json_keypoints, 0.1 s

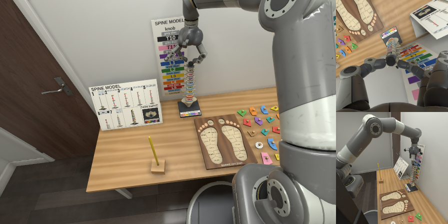R 327 -618 396, 0 -1 -100, 96 -29 0, 27, tips 0 -27 158, 30 122 160, 0 23 160, -30 123 159. Base. Camera 310 97 858, 14 -62 -77, -99 -13 -8
{"arm": {"points": [326.4, -616.4, 516.2, 304.1, -610.7, 396.1, 349.0, -624.3, 396.3], "thumb": [0.0, -27.0, 157.7], "index": [30.3, 121.8, 159.7], "middle": [0.0, 23.3, 160.0], "ring": [-30.3, 122.7, 158.8]}, "base": [0.0, 0.0, 0.000]}

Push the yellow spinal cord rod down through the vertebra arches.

{"arm": {"points": [347.1, -572.4, 533.3, 324.0, -570.5, 413.3, 368.7, -581.9, 413.4], "thumb": [0.0, -27.0, 157.6], "index": [30.3, 123.7, 157.8], "middle": [0.0, 19.8, 159.0], "ring": [-30.3, 123.9, 157.5]}}
